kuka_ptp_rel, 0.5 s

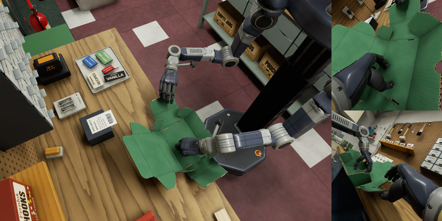R joints 44 16 -21 81 89 -77 -80, 520 -183 964, 42 62 -66, 44 50 74, 47, tips 15 15 125, 21 76 126, 4 77 125, -13 77 121, -27 79 110. L joints -2 31 -12 77 25 -75 -31, 561 47 897, 0 0 -100, -70 71 0, 45, tips 15 -17 124, 24 -76 125, 6 -77 125, -10 -40 67, -22 -39 59. Torso joints 641. Base. Camera 859 267 1899, -27 -39 -88, -87 50 5

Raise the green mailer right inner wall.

R: PTP_REL {A1 -1.74, A2 2.95, A3 -0.78, A4 1.55, A5 0.37, A6 -1.61, A7 5.98}
R: GRIP(43.9)
R: SET_thumb({thumb_x -1.1, thumb_y 0.9, thumb_z 0.2})
L: PTP_REL {A1 0.00, A2 -0.06, A3 -0.01, A4 0.13, A5 -0.03, A6 -0.04, A7 0.03}
L: GRIP(42.8)
L: SET_index({index_x -0.3, index_y -1.8, index_z 0.9})
